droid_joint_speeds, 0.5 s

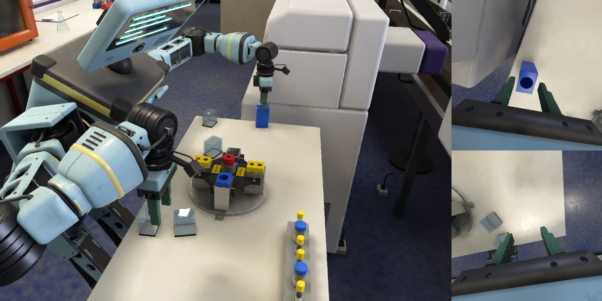R joints 130 76 -75 135 112 -106 64, 329 -319 196, 0 1 -100, -1 -100 -1, 55. L joints 144 74 -116 95 97 -89 29, 475 496 105, 0 0 -100, 17 -99 0, 48. Torso joints 397. Base. Camera 575 -911 727, -15 84 -52, 98 18 1

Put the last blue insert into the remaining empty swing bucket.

[0.00, 0.00, 0.00, 0.00, 0.00, 0.00, 0.00, 0.50, -0.06, 0.00, -0.01, 0.01, -0.03, 0.06, 0.01, 0.56, 0.000, 0.000, 0.000, 0.000]
